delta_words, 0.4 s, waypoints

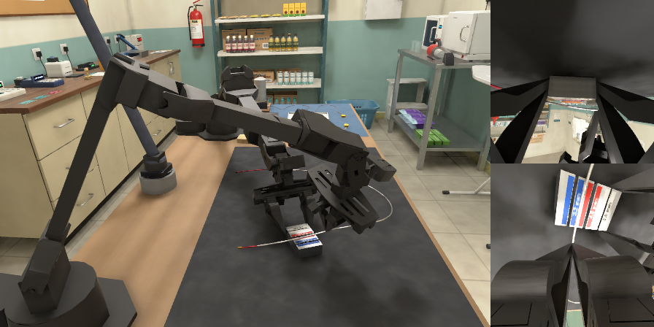R 152 402 558, -4 95 32, -47 -30 83, 0. L 92 435 596, 19 64 -74, 97 -1 24, 50. Camera 450, -2 42 91, 100 4 0

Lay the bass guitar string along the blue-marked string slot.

R left 4 down 4 near 2 ccw 4 tipright 1 L right 0 tipaway 0 close 10
